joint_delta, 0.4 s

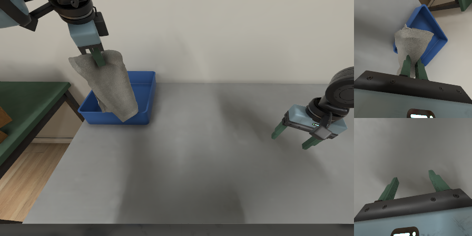R joints 122 73 -98 117 91 -88 -111, 430 -367 138, 0 0 -100, 43 91 0, 80. L joints 142 37 -94 94 -91 96 -10, 573 223 338, 35 16 -93, 84 39 38, 12. Torso joints 415. Base. Head 0 49. Camera 189 3 519, 66 0 -75, 0 -100 0

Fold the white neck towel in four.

R500497500499500499502500 L499501500500499499496494 B503504500 E500499
